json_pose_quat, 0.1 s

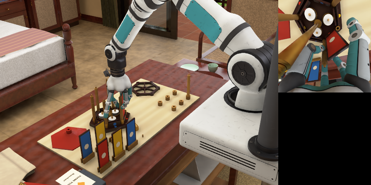R 619 -72 121, -1 -1 -100, -94 -34 1, 8, tips 0 -12 146, 89 -29 145, 7 9 146, -7 10 146, -92 -30 144. Base. Camera -240 844 875, 56 -67 -49, -78 -62 -4
{"arm": {"position": [0.619, -0.072, 0.121], "rotation": [0.008, 0.818, -0.575, -0.001], "gripper": 0.008, "thumb": [0.000, -0.012, 0.146], "index": [0.089, -0.029, 0.145], "middle": [0.007, 0.009, 0.146], "ring": [-0.007, 0.010, 0.146], "little": [-0.092, -0.030, 0.144]}, "base": [0.000, 0.000, 0.000]}

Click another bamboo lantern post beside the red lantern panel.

{"arm": {"position": [0.619, -0.072, 0.123], "gripper": 0.005, "thumb": [0.000, 0.012, 0.129], "middle": [-0.006, -0.009, 0.131], "ring": [0.005, -0.007, 0.132]}}
